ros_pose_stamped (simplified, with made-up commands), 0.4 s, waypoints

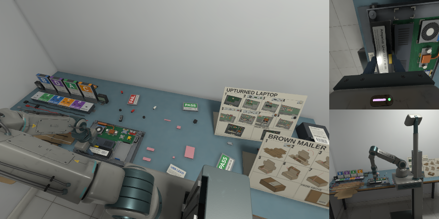R 416 -191 58, 0 0 -100, 0 -100 0, 46. Base. Head -74 49. Camera -55 75 815, 18 -64 -75, -96 -27 0
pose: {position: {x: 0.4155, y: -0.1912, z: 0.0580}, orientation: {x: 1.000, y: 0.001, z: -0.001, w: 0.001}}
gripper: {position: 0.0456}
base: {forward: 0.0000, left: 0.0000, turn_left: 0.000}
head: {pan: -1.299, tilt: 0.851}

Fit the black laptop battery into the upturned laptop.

pose: {position: {x: 0.4172, y: -0.1913, z: 0.0437}, orientation: {x: 1.000, y: -0.004, z: 0.003, w: 0.000}}
gripper: {position: 0.0357}
base: {forward: 0.0000, left: 0.0000, turn_left: 0.001}
